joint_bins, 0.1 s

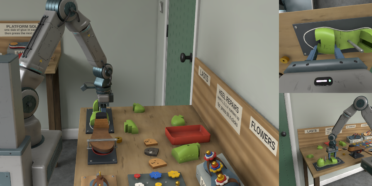R joints 37 30 -3 119 2 30 42, 396 -277 38, 0 0 -100, 99 11 0, 51. Torso joints 486. Base. Camera -1253 -422 709, 95 -1 -32, -1 -100 2

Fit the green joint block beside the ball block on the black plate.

128 128 128 128 128 128 128 141 128 128 128 128
